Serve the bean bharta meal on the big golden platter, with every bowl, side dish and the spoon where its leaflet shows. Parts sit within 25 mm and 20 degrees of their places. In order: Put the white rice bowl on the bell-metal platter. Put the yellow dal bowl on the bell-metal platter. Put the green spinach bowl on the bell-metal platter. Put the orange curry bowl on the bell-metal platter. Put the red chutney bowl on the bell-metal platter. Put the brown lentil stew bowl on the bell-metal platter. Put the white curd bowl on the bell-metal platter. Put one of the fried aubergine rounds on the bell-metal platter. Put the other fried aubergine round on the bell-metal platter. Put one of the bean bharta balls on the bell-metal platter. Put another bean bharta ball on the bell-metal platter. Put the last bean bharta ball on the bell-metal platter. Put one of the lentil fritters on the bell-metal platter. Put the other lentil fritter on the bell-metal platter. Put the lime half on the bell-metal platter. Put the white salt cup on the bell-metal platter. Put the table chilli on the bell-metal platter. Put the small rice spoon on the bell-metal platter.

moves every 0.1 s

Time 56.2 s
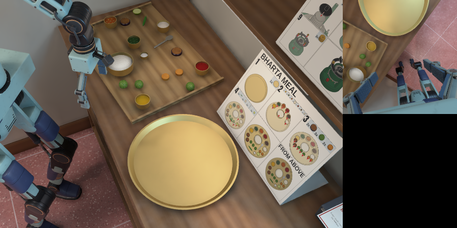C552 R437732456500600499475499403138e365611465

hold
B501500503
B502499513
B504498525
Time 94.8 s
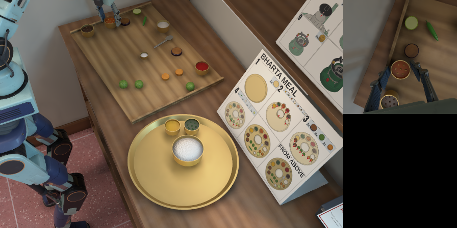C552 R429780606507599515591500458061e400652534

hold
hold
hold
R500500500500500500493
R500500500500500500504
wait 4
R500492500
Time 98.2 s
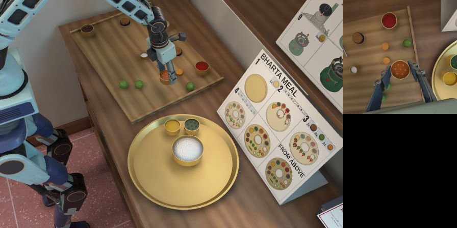C552 R495766503512599509558500419056e424637478

R530498455500507500500
R530498454500508499500
R529498454500508499500
R530497454499507499500
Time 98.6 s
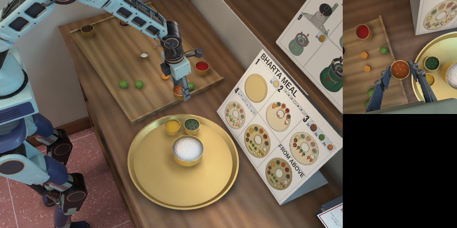C552 R508765483513599508549500413056e429641469

R530497454500507500500
R530498454500507500500
R530498454500507499500
R530501454500507499500
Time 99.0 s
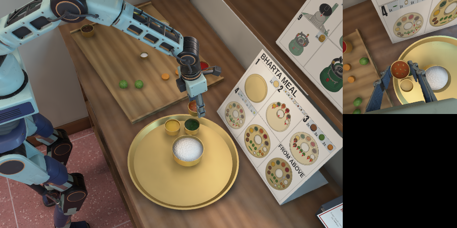C552 R522765463514599506540500408056e435650461

R529505455500507499500
R525515461500505499500
R521523469
R513528481499501499500
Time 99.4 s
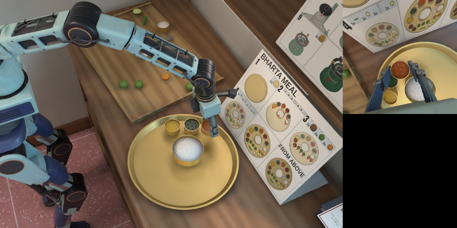C552 R532772448514599506534501406056e441664453

R505529492
R501523499
R500515500
R500506500
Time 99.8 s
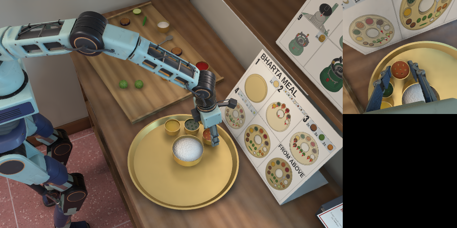C552 R532781447515599505534500406056e444671452

hold
hold
R500502501500500501510
R500502501500500501509
R500501500
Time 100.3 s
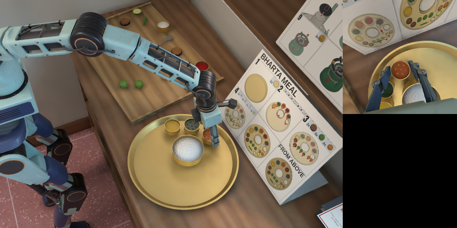C552 R532781447514599505534500406065e444672453

hold
R500495500
R500488500
R500482504
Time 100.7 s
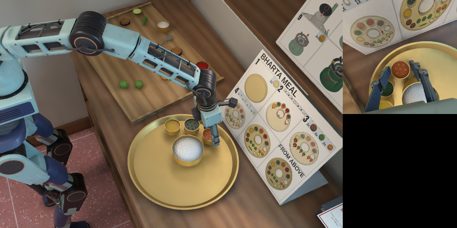C552 R532779447514599505534500406065e444670453

R499479509
R499481521500501500500
R499486536501504499500
R499492547501508498500
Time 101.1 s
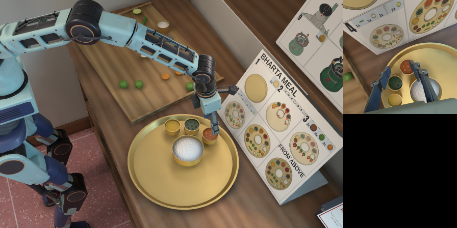C552 R532771456516599505531500405065e442663458

R498496551500511498500
R498498553500512498500
R498499553501512498500
R498500553501512498500
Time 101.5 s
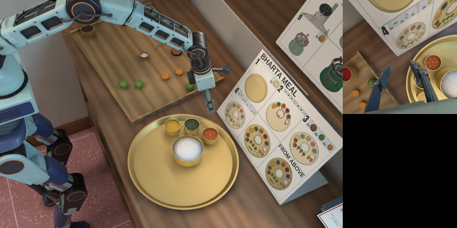C552 R531770479520598503514500401065e440658472

R498500552500512498500
R498500553500512498500
R498500553500512497500
R498500552500513497500
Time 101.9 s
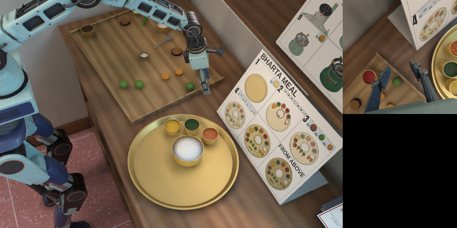C552 R530770499523597500498500400065e438658489

R498499552499513498500
R498500552499512498500
R498502548499511498500
R499502539500508498500
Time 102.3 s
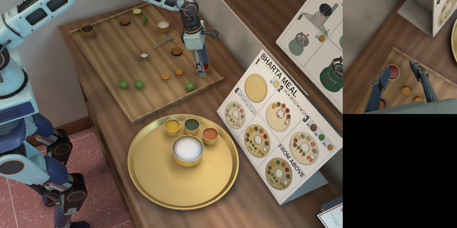C552 R529769522527596494480499402065e434664506

R499502529500504499500
R500502516
hold
hold
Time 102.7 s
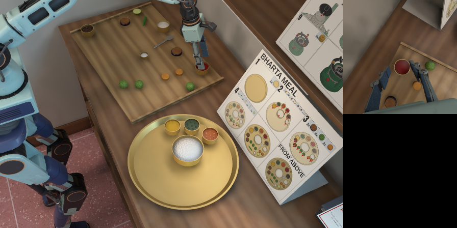C552 R529770532528596492474499403065e434668511

hold
hold
hold
R500505498500501500509
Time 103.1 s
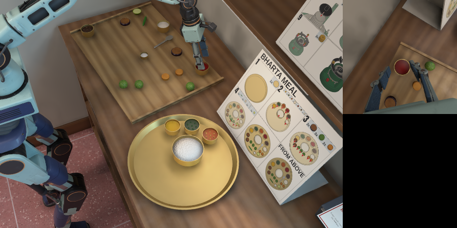C552 R529770532528596492474500403065e434668511

R501510496
R501516497
R501518498501500499500
R500517499
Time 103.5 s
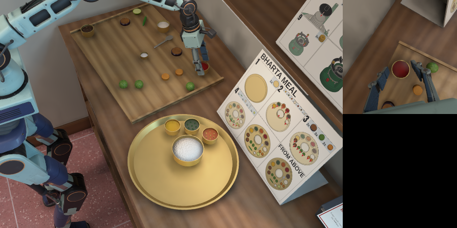C552 R529777531528596493474500404074e435671511

R500511500500500500500
R500505501
hold
hold
hold
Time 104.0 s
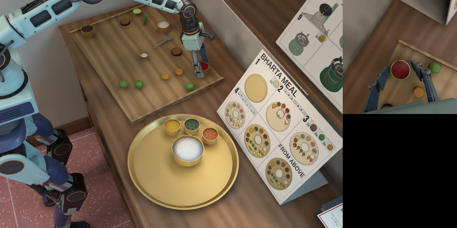C552 R529779531528596492474500404074e435673511

R500500500500500500475
hold
hold
hold
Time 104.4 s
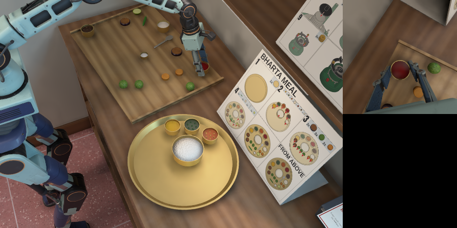C552 R529779531528596492474500404057e435673511

hold
hold
hold
R500500500500500500504
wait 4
R500492500
R500484499
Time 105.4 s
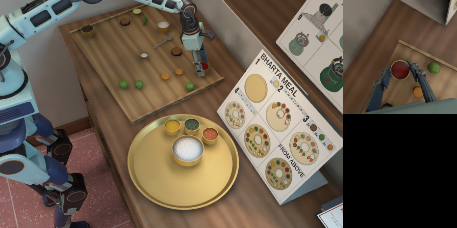C552 R529779531528596492474500404056e435672511

R500475494
R501472486
R503475471
R504482457
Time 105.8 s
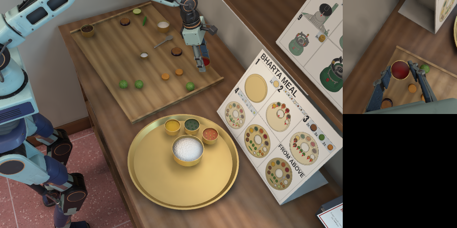C552 R530768524528596492474500404056e434664507

R505489450
R505493448500500500500
R505495447
R505496447
